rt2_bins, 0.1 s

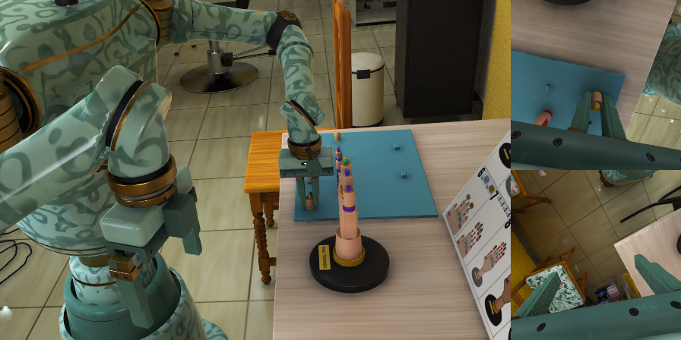R 440 -363 1044, 0 0 -100, 0 100 0, 110. L 435 180 777, 2 -1 -100, -96 -26 -1, 16. Base. Camera 741 -744 1463, -36 77 -52, 93 36 -11

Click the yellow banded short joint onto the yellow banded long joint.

0 128 128 128 128 128 128 0 128 128 135 128 128 128 255 128 128 128
